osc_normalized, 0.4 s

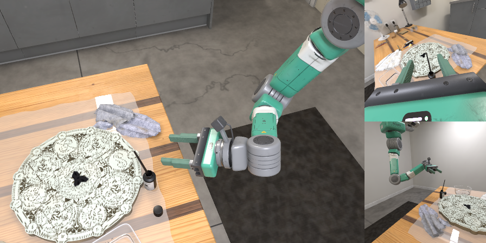R 158 -416 216, -27 -93 -26, -96 28 0, 60. Base. Camera 607 -411 884, -63 3 -78, 4 100 1

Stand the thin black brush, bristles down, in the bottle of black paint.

done
